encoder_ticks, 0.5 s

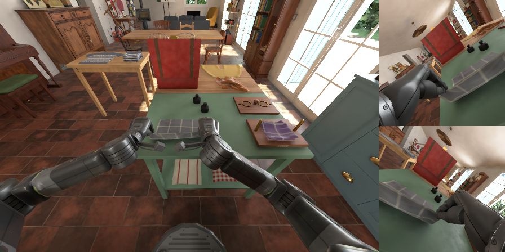R joints 43 20 -53 125 -11 -92 55, 500 -54 113, 50 2 -87, 87 0 50, 0, tips 16 43 126, 22 53 126, 4 48 126, -12 47 121, -28 49 109. L joints 51 50 -59 132 4 -78 70, 501 170 113, 49 -2 -87, -87 1 -49, 0, tips 12 -44 125, 21 -47 124, 4 -50 127, -12 -47 122, -28 -49 109. Torso joints 239. Base. Head 0 40. Camera 120 1 529, 70 0 -71, 0 -100 0
2535,2278,1446,3472,1917,1006,2674,0,16,43,126,22,53,126,4,48,126,-12,47,121,-28,49,109,2629,2619,1379,3551,2099,1162,2843,0,12,-44,125,21,-47,124,4,-50,127,-12,-47,122,-28,-49,109,239,0,0,2048,2047,2504

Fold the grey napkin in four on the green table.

2681,2200,1550,3168,2182,1008,2564,0,17,65,117,20,39,121,5,43,123,-12,47,121,-28,50,109,2800,2480,1385,3223,2417,1168,2654,0,16,-63,117,20,-40,122,5,-42,123,-12,-48,122,-28,-50,109,238,0,0,2048,2048,2504
